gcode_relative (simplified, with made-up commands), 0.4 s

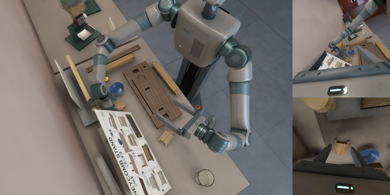R 615 -156 42, -23 12 -97, -49 -87 1, 79. L 513 166 370, 7 -98 -19, -93 0 -37, 128. Base. Camera 819 313 1178, -31 -29 -91, -70 71 1

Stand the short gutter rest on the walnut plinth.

T1 G91 G1 X-2.5 Y1.4 Z-14.1
